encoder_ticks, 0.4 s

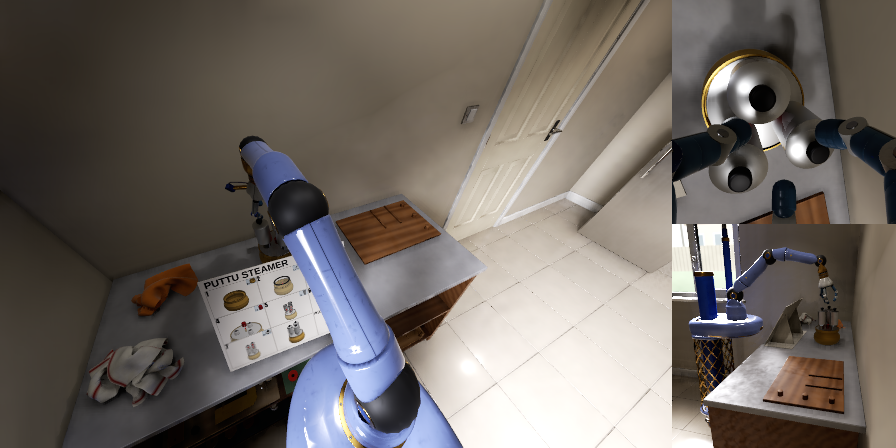R joints -14 39 -13 63 10 63 45, 684 80 283, 26 4 -96, 71 -68 17, 50, tips 0 -33 147, 28 16 147, -28 16 147. Torso joints 595. Base. Camera 15 116 785, 66 -31 -68, -42 -91 0
1887,2493,1904,2766,2158,2768,2558,50,0,-33,147,28,16,147,-28,16,147,595,0,0,2048

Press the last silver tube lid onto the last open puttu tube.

1896,2374,1884,2977,2162,2538,2545,80,0,-48,147,42,24,147,-42,24,147,595,0,0,2048
